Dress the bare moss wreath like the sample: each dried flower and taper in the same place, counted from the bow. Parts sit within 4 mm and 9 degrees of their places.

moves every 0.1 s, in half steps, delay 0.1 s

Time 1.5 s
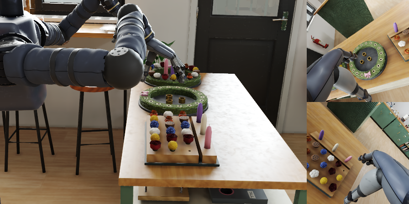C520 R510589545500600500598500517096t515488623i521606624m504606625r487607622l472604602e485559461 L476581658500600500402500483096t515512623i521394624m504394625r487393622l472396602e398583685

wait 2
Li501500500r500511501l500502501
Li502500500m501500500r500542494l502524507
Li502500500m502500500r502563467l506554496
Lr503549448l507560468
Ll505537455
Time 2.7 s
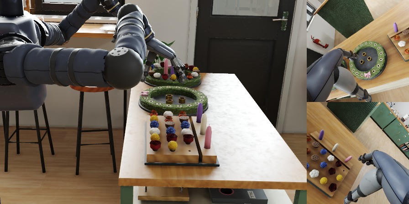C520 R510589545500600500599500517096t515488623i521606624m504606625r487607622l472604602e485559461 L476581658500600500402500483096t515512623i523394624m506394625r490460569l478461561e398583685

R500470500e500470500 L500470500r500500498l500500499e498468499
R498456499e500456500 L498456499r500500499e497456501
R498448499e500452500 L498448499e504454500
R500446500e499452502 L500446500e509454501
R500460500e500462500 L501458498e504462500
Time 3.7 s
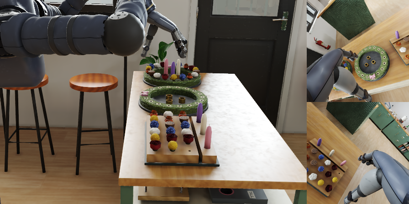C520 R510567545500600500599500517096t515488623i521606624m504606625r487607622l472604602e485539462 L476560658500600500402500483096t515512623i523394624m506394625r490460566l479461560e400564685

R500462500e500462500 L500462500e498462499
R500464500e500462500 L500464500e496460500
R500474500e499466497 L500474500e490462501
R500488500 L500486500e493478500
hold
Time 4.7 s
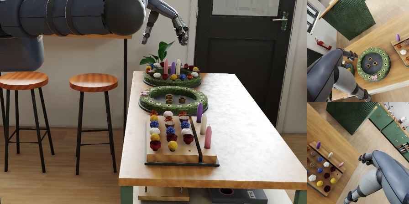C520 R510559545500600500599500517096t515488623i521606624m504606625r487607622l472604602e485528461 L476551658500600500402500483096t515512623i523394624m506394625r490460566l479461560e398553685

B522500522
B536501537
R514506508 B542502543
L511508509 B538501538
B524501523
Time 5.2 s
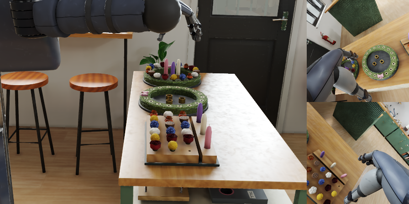C520 R525559562500600500596500528096t515488623i521606624m504606625r487607622l472604602e505528474 L479551671500600500404500472096t515512623i523394624m506394625r490460566l479461560e398553689

L487492495 B508500505
R479490485 L479488485 B500500487
B498500470
L490494489 B499500456
R510504499 B500500444
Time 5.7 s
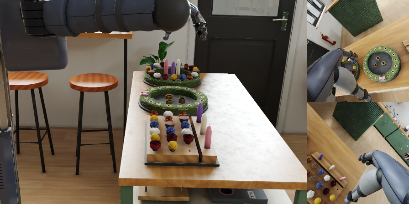C520 R526557559500600500597500525096t515488623i521606624m504606625r487607622l472604602e511528476 L484550668501600500403501475096t515512623i523394624m506394625r490460566l479461560e403553690

R521510503 L523510504 B501500436
B501500430
B500500428
B499500429
B499500434
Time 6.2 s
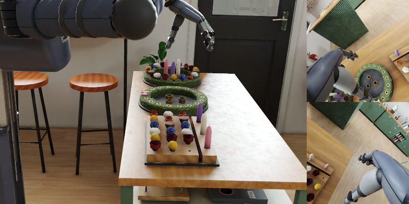C520 R527559527499600500600501500096t515488623i521606624m504606625r487607622l472604602e490528451 L514551644500600500400500500096t515512623i523394624m506394625r490460566l479461560e438553686

B500500442
B500500454
R504502505 B500500468
L498498503 B500500483
L493496503
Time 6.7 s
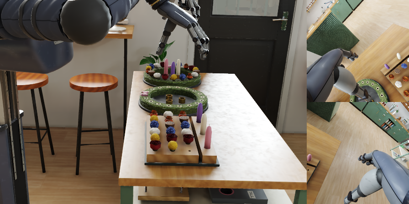C520 R521559505500600500598501482096t515488623i521606624m504606625r487607622l472604602e469528436 L528551623500600500402500518096t515512623i523394624m506394625r490460566l479461560e463553676

R498498503 L495498504
hold
hold
hold
hold
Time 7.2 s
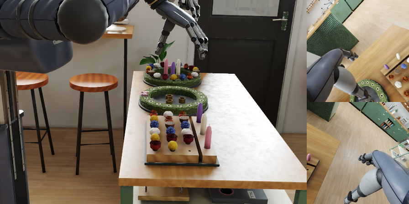C520 R520558506500600500598500482096t515488623i521606624m504606625r487607622l472604602e468528435 L528551623500600500402500518096t515512623i523394624m506394625r490460566l479461560e464553676

hold
hold
hold
hold
R494500478 L502516489t500492501i500511501m500508500
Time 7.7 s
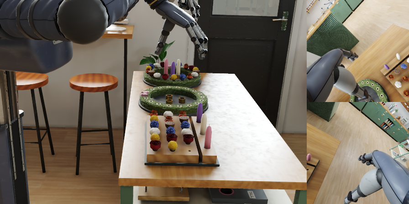C520 R520558506500600500598500482096t515488623i521606624m504606625r487607622l472604602e468528436 L527551623500600500402500518096t515512623i523394624m506394625r490460566l479461560e464553676

R491500453 L504534477500498500500t500488501i500515501m500512500
R486500426 L505558461500492500500t500487501i501513500m500512500
R482500405 L507576449500484500500t500488500i501511500m500512500
R479500394 L509588442500476500500t500487500i500512500m500512500
R481500395 L511592442503470499500t500488500i500512500m500512500
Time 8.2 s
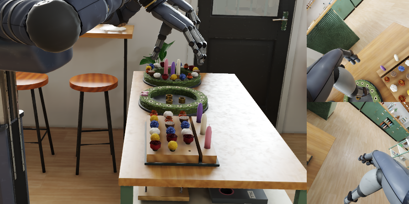C520 R517558488500600500598500482096t515488623i521606624m504606625r487607622l472604602e457530425 L529565614500600500400500509068t515495624i524414625m506411625r490460566l479461560e465558673

R480500400 L511594442507464500500t500490500i500505500m500511500
R481500407 L511594442512464500500t500497500i500503500m500505500
R486500426 L510594441513466501500t500497500m500503500
R491498448 L511594442513468501500i500503500m500502500
R496498475 L511596446514468504500t501489498i499507499m500506498r500500498l500500498
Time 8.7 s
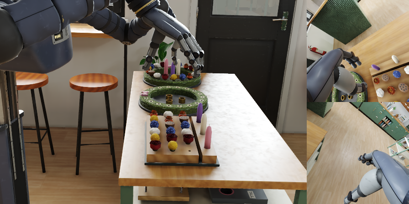C520 R512558464500600500598500482096t515488623i521606624m504606625r487607622l472604602e434533414 L532591598498600508403500478047t515484624i524423625m506423625r490460566l479461560e476574658

R500500493 L511600451514470504500t500498500i500501500m500502500r500500499l501500500e527544428
L510602455514476504500t500502500i500498500m500499500r500500501e519536437
L510602459511482504500r500500501l500500501e509534442
L505602468507490504500e494534459
L503598479e483532478
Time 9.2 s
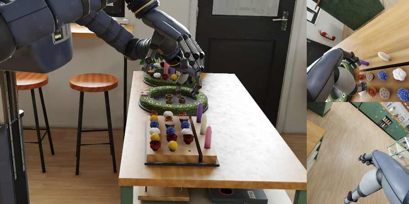C520 R512558462500600500598500482096t515488623i521606624m504606625r487607622l472604602e432533413 L535618586491598518410500456044t515483624i524424625m506424625r490460566l479461560e483586639

L501580491e482524491
L500556500
L499528502
hold
hold
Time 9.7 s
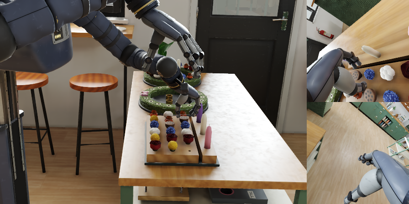C520 R512558463500600500598500482096t515488623i521606624m504606625r487607622l472604602e432533413 L535634584490598519410500456044t515483624i524424625m506424625r490460566l479461560e479592636

hold
hold
hold
L502516501
L504534500
L503542499
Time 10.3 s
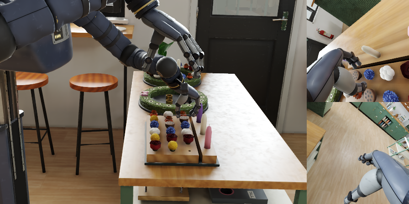C520 R512558462500600500598500482096t515488623i521606624m504606625r487607622l472604602e432533413 L535635584490598519410500456044t515483624i524424625m506424625r490460566l479461560e479592636

L502540501t500495500i500504500m500504500
L499532502i500505500
L500520500t500495500m500504500
L500510500t500496500i500504500m500504500
Lt500497500i500504500m500504500
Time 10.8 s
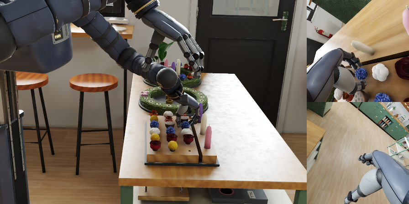C520 R512558462500600500598500482096t515488623i521606624m504606625r487607622l472604602e432533413 L536644585490598519410499456035t515478624i524428625m506428625r490460566l479461560e477595635

Lt500497500i500504500m501504500
L500498500t500496500i500505500m501504500
Lt500501500i500499500m500504500
Lt500497500i500501500m500501500
L500498500t500492498i499503499m500501499r500500498l500500498
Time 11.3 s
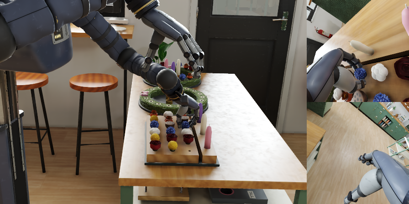C520 R512558462500600500598500482096t515488623i521606624m504606625r487607622l472604602e432533413 L536644584490598519410500456030t515477625i524432626m507433625r490460566l479461560e477595635

L500484500t500491498r500500497l501500497
L500466500t500493499i500504499m500503499r500500497
L499452502r500500497l501500497
L498442508t501494499i500505499r500500497e512482514
L490432529r500500497l500500498e508474533
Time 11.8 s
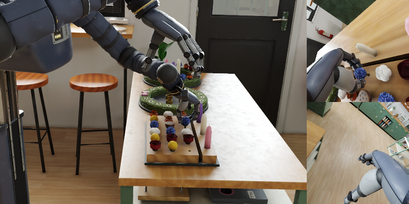C520 R512558462500600500598500482096t515488623i521606624m504606625r487607622l472604602e432533413 L535638585491598519410500456028t515475624i524432625m507432625r490460563l479461556e478594635

L483426553l500499498e496468554
L474430580500500500500t501492498m499504499r500499498e477462577
L465440602500502500500t501491498l500499498e459452597
L461456616i499505499r499499498e442440610
L459468620500502500500r499499498l500499498e430424610
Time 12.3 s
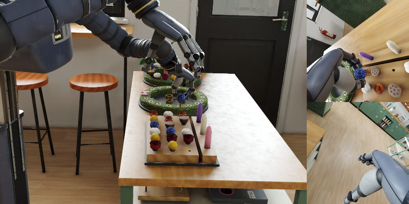C520 R512558462500600500598500482096t515488623i521606624m504606625r487607622l472604602e432533413 L530620601491598519410500457028t515475624i524432625m506433625r491459559l479460553e474584652

L458478622500502500500e419406608
L460484623500502500500r500499498e416378601
L459488624502502501500
L459488624502502501500
L460492623500504500500
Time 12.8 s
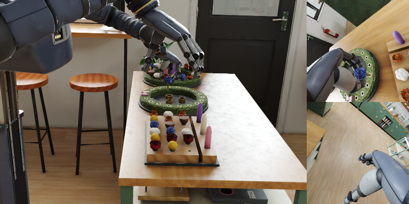C520 R512558463500600500598500482096t515488623i521606624m504606625r487607622l472604602e432533413 L517614637492598519409500459028t515475624i524432625m506433625r490458556l478459551e449544683

L459496624500504500500
L459500624e462344482
L459506624500502500500e464392479
L461518624
L463534617500502500500
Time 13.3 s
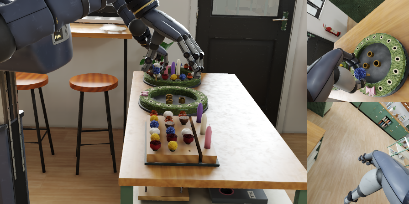C520 R512558462500600500598500482096t515488623i521606624m504606625r487607622l472604602e432533413 L507614667492598519408500461028t515475624i524432625m506433625r490458556l478459551e441510680

L467552599500502500500
L475562578500502500500
L483560548
L491548523
L499528506
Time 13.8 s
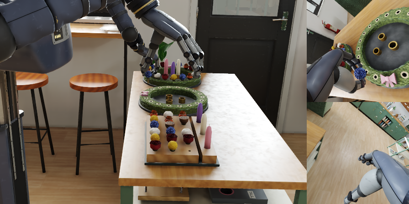C520 R512558463500600500598500482096t515488623i521606624m504606625r487607622l472604602e432533413 L499628691492598519407500462028t515475624i524432625m506433625r490458556l478459551e437513682

hold
hold
hold
L498512499
L498524496
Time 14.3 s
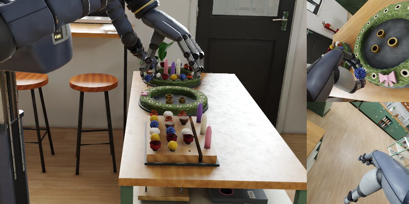C520 R512558462500600500598500482096t515488623i521606624m504606625r487607622l472604602e432533413 L499631692492598519407500462028t515475624i524432625m506433625r490458556l478459551e438516682

L498530496
L500530500
L500532500
L498534499t500493499i499504499r500499500
L500526500t500498500i500501500m500501500
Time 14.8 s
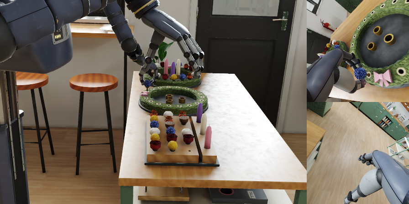C520 R512558462500600500598500482096t515488623i521606624m504606625r487607622l472604602e432533413 L498639691492598519407500462028t515475624i524432625m506433625r490458556l478459551e440522684

L500516500t500501500i500499500m500499500r500501500
L500508500t500502500i500498500m500498500r500501500
Lt500503500i500497500m500496500
Lt500504500i500496500m500495500
Lt500505500i500493500m500493500r500501504l500501501
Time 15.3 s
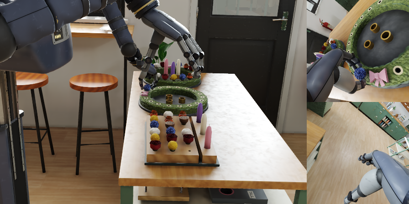C520 R512558462500600500598500482096t515488623i521606624m504606625r487607622l472604602e432533413 L498643691492598519407500462033t515478624i524430625m506431625r490458556l478459551e441526684

Li500495500l500502505
Lr500501507l500501504
L500496500
L500478500r500500504l500500502
L502456497
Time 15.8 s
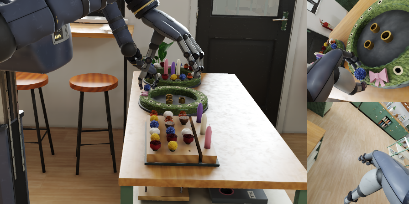C520 R512558462500600500598500482096t515488623i521606624m504606625r487607622l472604602e432533413 L498643691492598519407500462044t515483624i524424626m506424625r490460563l478460556e441526684

L507436484r500500502l500500502
L515426463
L530424434500498500500l501500502
L541432408500496500500t500502500i500498500m500498500l501501502
L549450390499494502500
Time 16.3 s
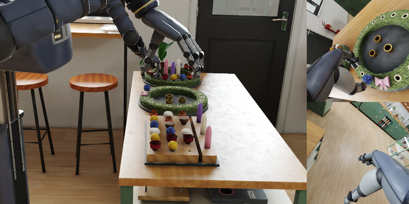C520 R512558462500600500598500482096t515488623i521606624m504606625r487607622l472604602e432533413 L502626684493598519408501462044t515483624i524424626m506424625r490460566l478460558e438514682

L554466381499494502500
L558480376500494500500
L559488377500494500500
L559496377500494500500
L558504376500492500500
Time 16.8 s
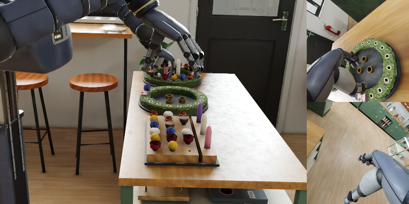C520 R512558462500600500598500482096t515488623i521606624m504606625r487607622l472604602e432533413 L517617652491598519410500457048t515485624i524422626m506422625r490460566l479461560e446535684

L558518376500492500500
L556530379500494500500
L547548393
L537562415501498498500
L521564445e527546446
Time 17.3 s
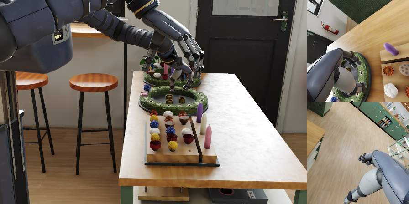C520 R512558462500600500598500482096t515488623i521606624m504606625r487607622l472604602e432533413 L532623620489598518412499452048t515485624i524422626m506422625r490460566l479461560e466575665

L511554474
L502530492
L498512499
hold
hold
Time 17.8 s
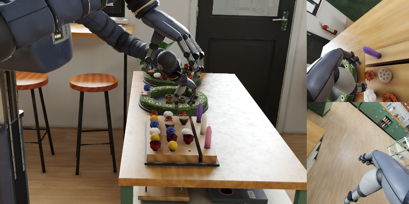C520 R512558463500600500598500482096t515488623i521606624m504606625r487607622l472604602e432533413 L535634612490598518413500451048t515485624i524422626m506422625r490460566l479461560e470583657

L500514500
L500532500
L498542499
L498542499t500495500i500505500m500504500
L500534500t500494500m500505500
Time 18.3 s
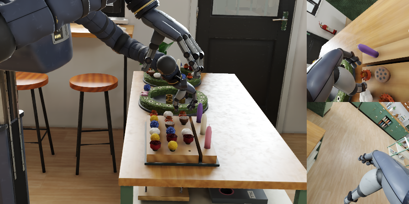C520 R512558462500600500598500482096t515488623i521606624m504606625r487607622l472604602e432533413 L535640612490598518413500451048t515485624i524422626m506422625r490460566l479461560e469585656

L500520500i500505500m500505500
L500508500t500495500i500506500m500505500
Lt500496500i500506500m500505500
Lt500496500i500506500m501505500
Lt500498500i500502500m500501500
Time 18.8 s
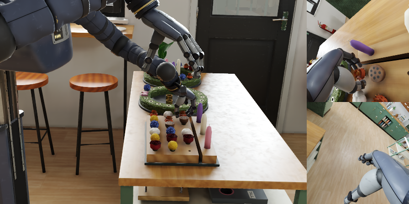C520 R512558462500600500598500482096t515488623i521606624m504606625r487607622l472604602e432533413 L535645612490598518413500451034t515478625i524430626m506429625r490460566l479461560e468586655

Lt501493499i499503499m500502499r500500499l500500499
Lt501489498i499504499m500503499r500500497l500500497
L500498500l501500497
L500482500t501489498i499506499m500505499r500500497
L499464502t501490498r500500497l501499497
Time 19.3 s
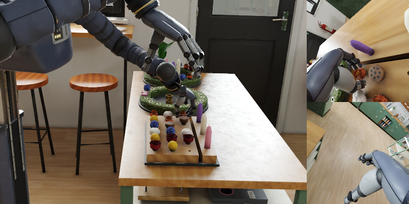C520 R512558462500600500598500482096t515488623i521606624m504606625r487607622l472604602e432533413 L535645612490598518413500451032t515477625i524431626m506430626r490460564l479461557e468586655

L500448504r500500497
L496438511
L488426535r500500497l500500498e496454542
L478422564499504502500
L468430593499508502500
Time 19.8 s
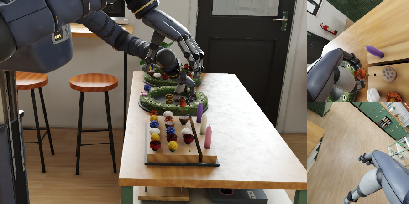C520 R512558462500600500598500482096t515488623i521606624m504606625r487607622l472604602e432533413 L534631616490598518413501451032t515477625i524431626m506430626r491460560l479460554e468580660

L460444614500510500500r499499498l500499499
L458460626500510500500
L456470629500512500500
L456478629500514500500r500499499l500499499
L456486629502514501500
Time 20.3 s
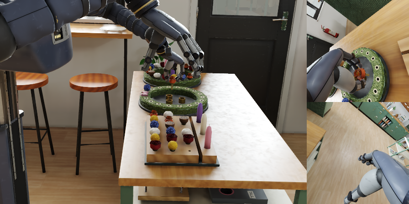C520 R512558463500600500598500482096t515488623i521606624m504606625r487607622l472604602e432533413 L524617646492598519408500460032t515477625i524431626m506430626r490459557l479459552e450546682

L456492632500512500500e455352490
L456500632500512500500m500505498r500499499e458392484
L457512630500512500500e468434488
L458528626500512500500e474476496
L462546610500510500500
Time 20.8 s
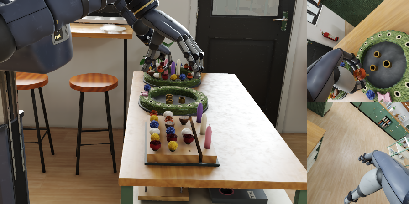C520 R512558462500600500598500482096t515488623i521606624m504606625r487607622l472604602e432533413 L512616681494598520404500471032t515477625i524431626m506431625r490458556l478458551e438511681

L471562588500508500500
L483564553
L492554525
L498530508500500500500
hold
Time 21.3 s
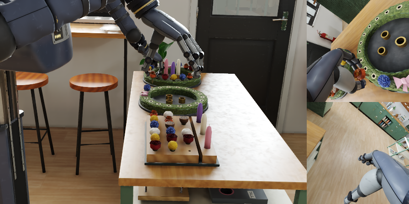C520 R512558463500600500598500482096t515488623i521606624m504606625r487607622l472604602e432533413 L505631701495598520403500477032t515477625i524431626m506431625r490458556l478458551e436519683

hold
hold
hold
hold
L501512498
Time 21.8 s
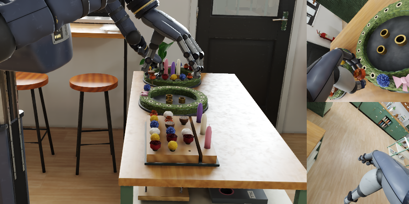C520 R512558462500600500598500482096t515488623i521606624m504606625r487607622l472604602e432533413 L504632701495598520403500477032t515477625i524431626m506431625r490458556l478458551e436520684

L501524498
L501530498
L500530500
L500534500
L500534500t501492499i500504499m500503499r500499500
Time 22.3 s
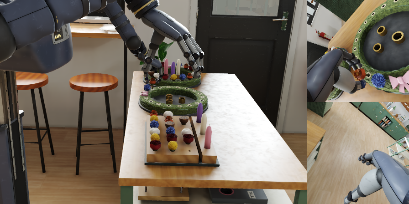C520 R512558462500600500598500482096t515488623i521606624m504606625r487607622l472604602e432533413 L505639701495598520403500477032t515477625i524431626m506431625r490458556l478458551e438525684

L498526499t500497500i500501500m500501500
L499516502t500501500i500499500m500499500r500501500
L500508500t500502500i500498500m500498500r500501500
Lt500503500i500497500m500497500
Lt500504500i500496500m500496500
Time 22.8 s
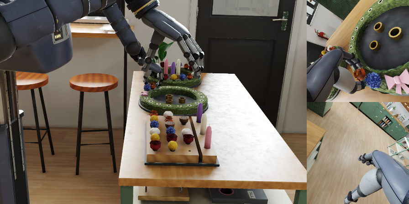C520 R512558462500600500598500482096t515488623i521606624m504606625r487607622l472604602e432533413 L505644701495598520403500477036t515480625i524429626m506429625r490458556l478458551e440530685

Lt500506500i500492500m500493500r500500503l500500503
Lt500504500r500501504l500501503
Lr500501507l501502506
Ll500501503
L500496500r500500504l500500503
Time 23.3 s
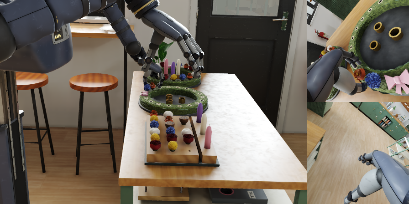C520 R512558462500600500598500482096t515488623i521606624m504606625r487607622l472604602e432533413 L505644701495598520403500477049t514485625i524421626m506421626r490460562l479460556e440530685

L500478500i500501500l500500502
L499458497r500500502
L501438482500502500500
L505424461500506500500l500501501
L508422428500510500500
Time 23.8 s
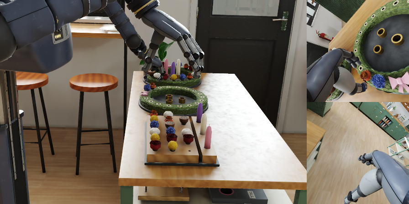C520 R512558463500600500598500482096t515488623i521606624m504606625r487607622l472604602e432533413 L505634699495598521403500478049t514485625i524422626m506421626r490459566l478460559e437523684

L509428398500516500500t501499500m500501500
L512444379500520500500
L514460371499524502500
L513476368497526501500
L513484366498528499500
